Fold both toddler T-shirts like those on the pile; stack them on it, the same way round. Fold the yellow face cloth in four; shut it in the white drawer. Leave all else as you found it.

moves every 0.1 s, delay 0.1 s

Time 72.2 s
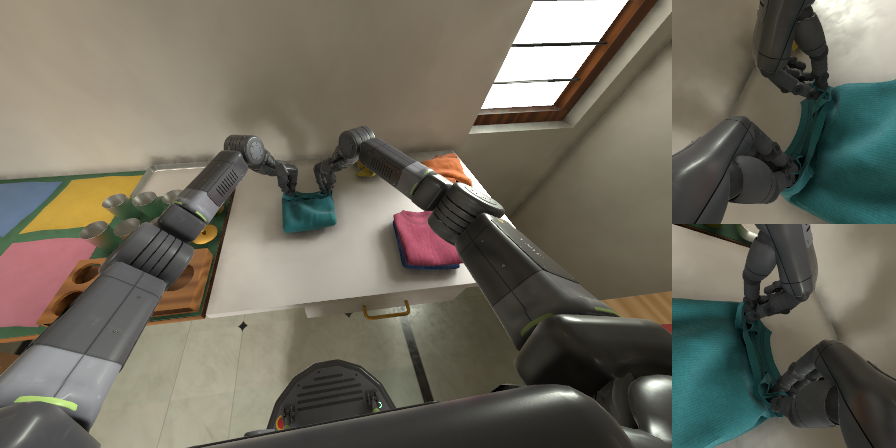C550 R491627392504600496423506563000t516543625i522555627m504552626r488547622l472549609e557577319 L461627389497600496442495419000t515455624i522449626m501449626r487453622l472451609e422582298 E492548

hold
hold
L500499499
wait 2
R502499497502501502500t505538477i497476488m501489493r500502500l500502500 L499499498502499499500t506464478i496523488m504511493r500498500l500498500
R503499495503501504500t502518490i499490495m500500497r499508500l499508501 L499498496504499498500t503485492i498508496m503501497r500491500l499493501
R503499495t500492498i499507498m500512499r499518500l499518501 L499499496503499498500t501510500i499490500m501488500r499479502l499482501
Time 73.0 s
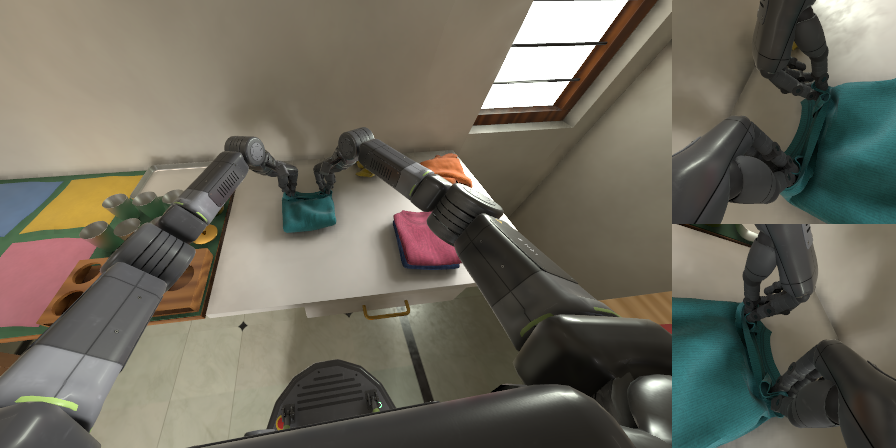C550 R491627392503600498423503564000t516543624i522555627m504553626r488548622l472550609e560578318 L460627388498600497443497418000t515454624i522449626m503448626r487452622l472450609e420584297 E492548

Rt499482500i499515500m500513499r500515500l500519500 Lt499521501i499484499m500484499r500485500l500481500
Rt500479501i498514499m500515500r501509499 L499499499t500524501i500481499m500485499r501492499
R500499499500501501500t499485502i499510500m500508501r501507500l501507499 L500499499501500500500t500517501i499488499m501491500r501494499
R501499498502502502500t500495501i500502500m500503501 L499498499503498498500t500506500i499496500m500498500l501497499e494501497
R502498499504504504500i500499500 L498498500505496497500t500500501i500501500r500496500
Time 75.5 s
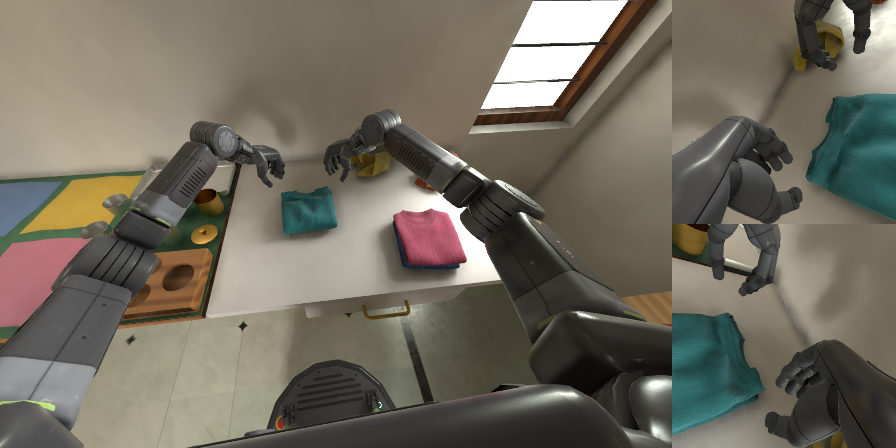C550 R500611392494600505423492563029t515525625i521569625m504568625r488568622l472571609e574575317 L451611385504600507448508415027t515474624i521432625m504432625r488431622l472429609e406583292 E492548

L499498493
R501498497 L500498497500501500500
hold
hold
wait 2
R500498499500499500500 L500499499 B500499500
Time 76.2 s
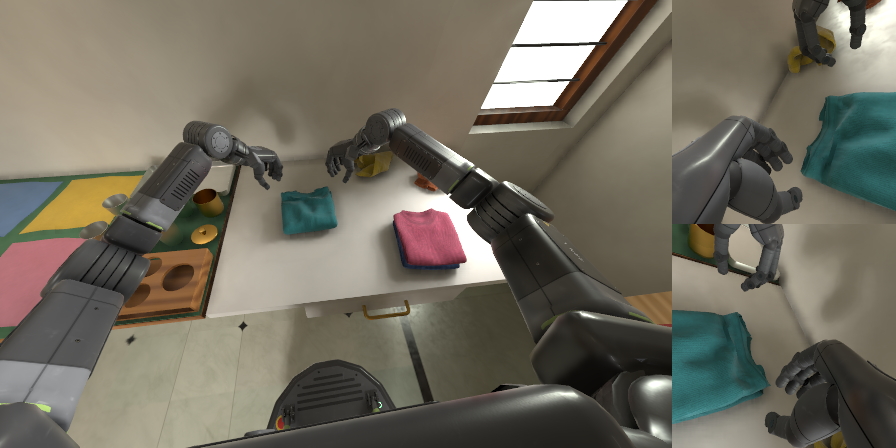C550 R501610390495600504421493561029t515525625i521569625m504568625r488568622l472571609e575575317 L451610383504600506447507416027t515474624i521432625m504432625r488431622l472429609e405583291 E492548

B503492500
B509480499
B515467499
B519456499
B522449498
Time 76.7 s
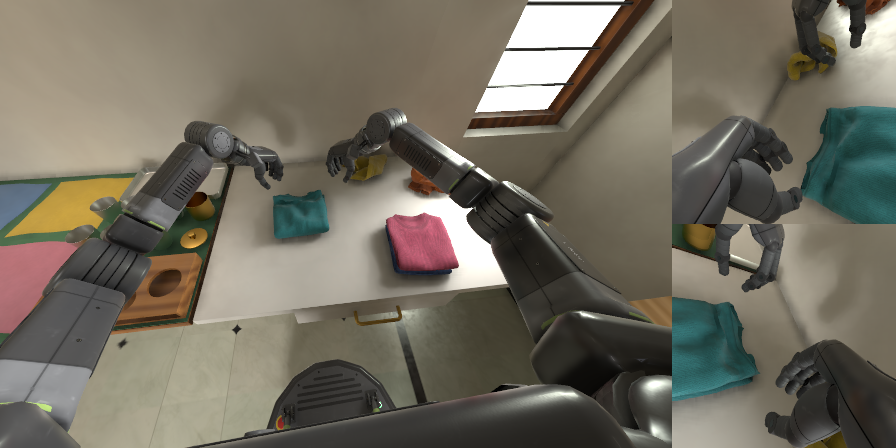C550 R502610391495600504421493560029t515525625i521569625m504568625r488568622l472571609e577575317 L452610384504600506447508416027t515474624i521432625m504432625r488431622l472429609e408583292 E492548

B523447498
B521450498
B518457499
B514468499
B508481499
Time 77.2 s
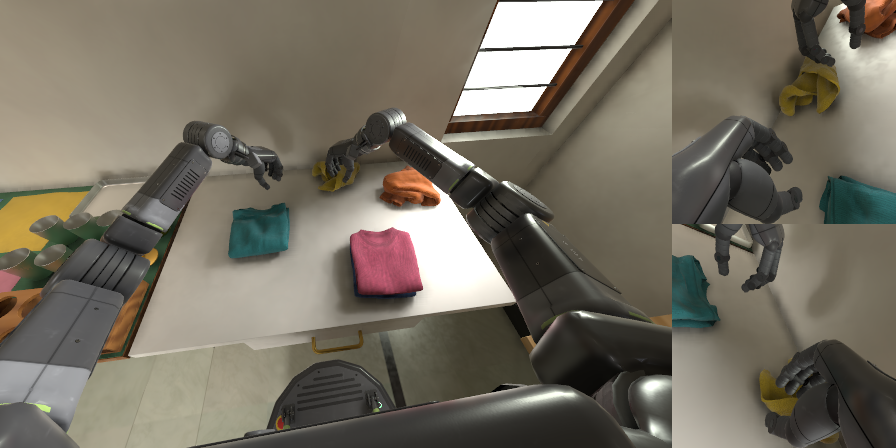C550 R501610389494600504421493560029t515525625i521569625m504568625r488568622l472571609e574574316 L450610383503600506447507416027t515474624i521432625m504432625r488431622l472429609e403583290 E492548

hold
hold
hold
hold
hold
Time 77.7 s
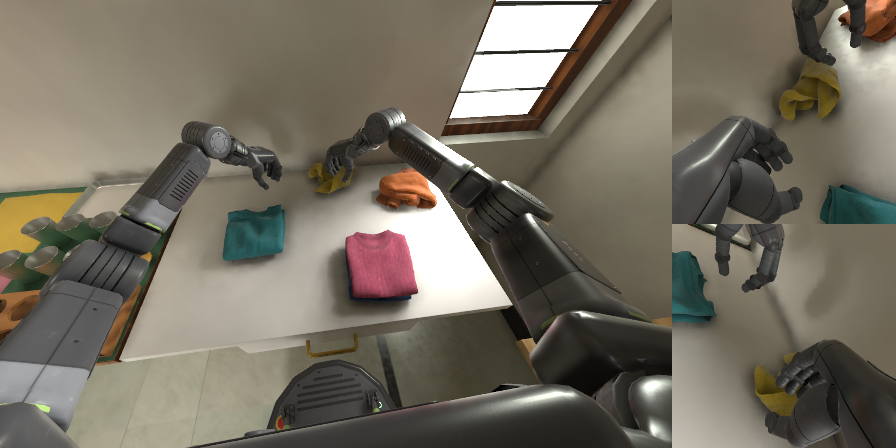C550 R501609390495600505420493560029t515525625i521569625m504568625r488568622l472571609e576574317 L451610383504600507447508416027t515474624i521432625m504432625r488431622l472429609e406583292 E492548

hold
hold
hold
hold
hold
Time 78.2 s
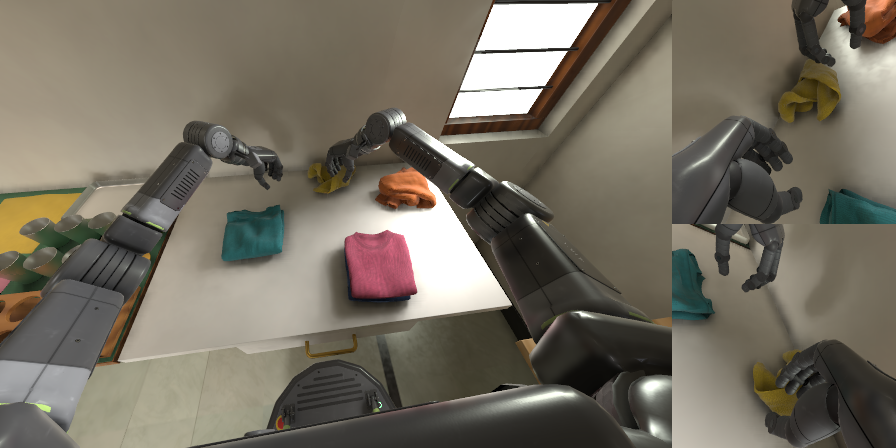C550 R501610390495600504421493560029t515525625i521569625m504568625r488568622l472571609e575574317 L451610383504600506447507416027t515474624i521432625m504432625r488431622l472429609e405583291 E492548

hold
R497499496500498500500t500497500i500504500m500504500r500505500l501504500 L499499490500503500500t500504500i500496500m500495500r500496500l500496500
R493499493500495500500t500494500i500507500m500507500r500507500l501507500 L498499479500507500500t500507500i500493500m500492500r500493500l500493500
R487498488500492500500 L497499467499512501500
R482498485500490500500l500504500 L497499460499515501500
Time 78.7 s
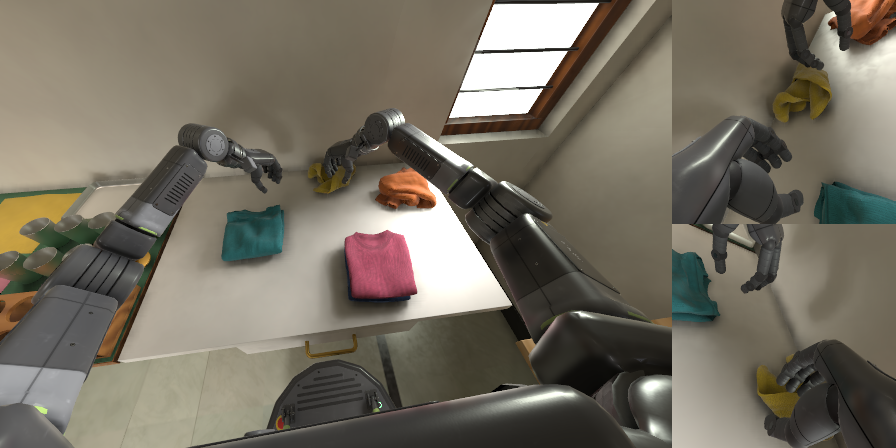C550 R499610388494600504417493555039t515520625i521575625m504574625r488574622l473577609e574575317 L450610376504600506439507421039t515480625i521426625m504425625r488426622l472424609e401585287 E492548

R478499484500488499500 L498500458499517501500
R475500485500488499500 L500501460498517501500
R474500486500488499500 L502501463498517500500
R473500485499489500500 L503501465499517500500
R471499485499488500500 L503502468499517501500
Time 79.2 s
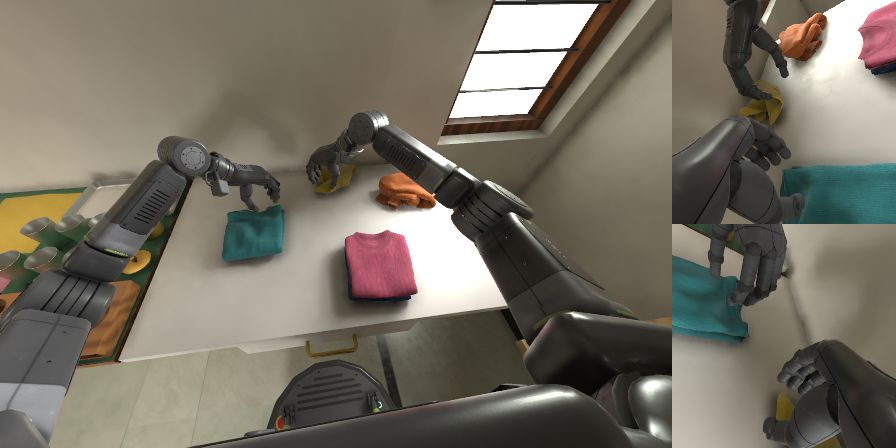C550 R487610381495600502408495538042t515519625i521576625m504575626r488575622l473578609e567575319 L450611357504600503419505441041t515481624i521425625m504424625r488424622l472423609e393588279 E492548

R469500485500488500500 L504502470499518501500
R465502485500487500500 L508503472498517501500
R461505485500487500500 L511505473498517501500
R456508484500486500500 L514507476499517502500
R456512484500486500500 L514510479499517502500
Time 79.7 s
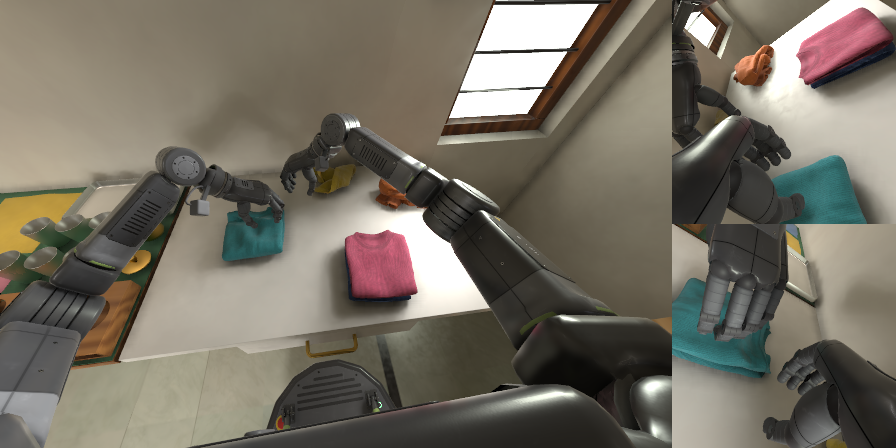C550 R468612373495600501401495516042t515519625i521576625m504575626r488575622l473578609e551575320 L454613344502600501405502468041t515481624i521425625m504424625r488424622l472423609e391590276 E492548

R461516487500487500500 L512513485499516501500
R468519490500488500500e461494495 L509516490499514501500
R478521494e472494496 L506519495500508501500
R488519498501497501500e484496497 L503519498
R496512499 L501513499
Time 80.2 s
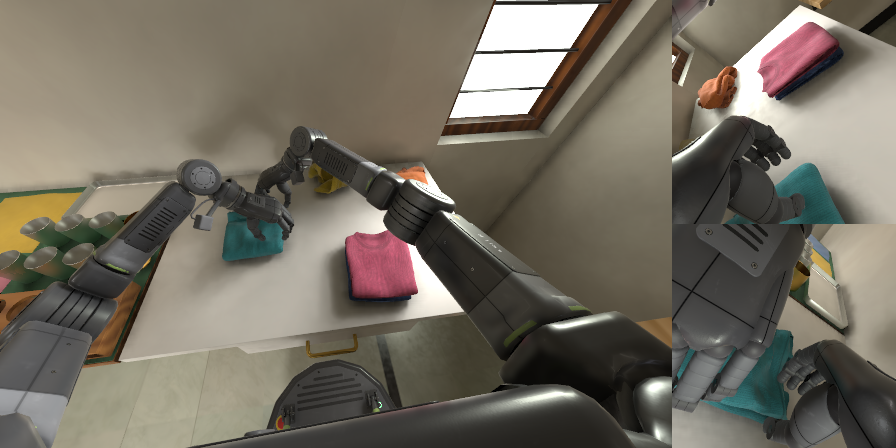C550 R453622369495600500400495500042t515519625i521576625m504575626r488575622l473578609e535574318 L458622339500600500401500486041t515481624i521425625m504424625r488424622l472423609e394593276 E492548

L501504499500500500500
hold
hold
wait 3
R503498499 L502499499
hold
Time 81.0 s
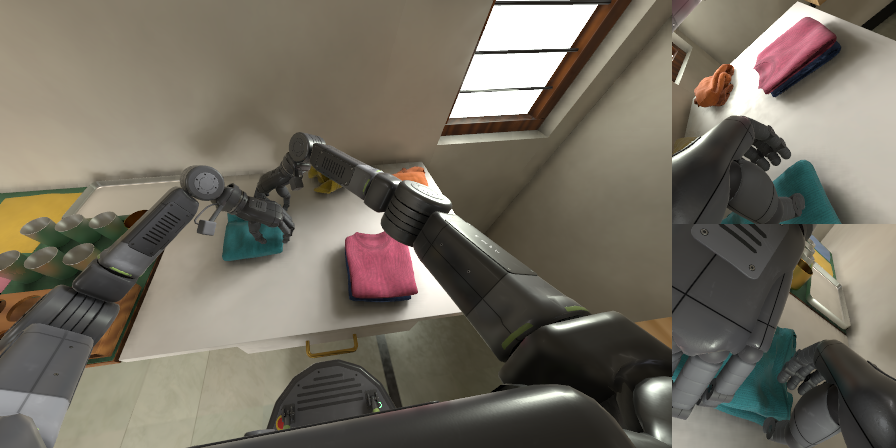C550 R453624369494600500400494499042t515519625i521576625m504575626r488575622l473578609e535574318 L457623339500600500401500486041t515481624i521425625m504424625r488424622l472423609e394593276 E492548

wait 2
L501498499
hold
R501500499 L501500500
R501502499 L501503500
R501506499 L502506499500500501500
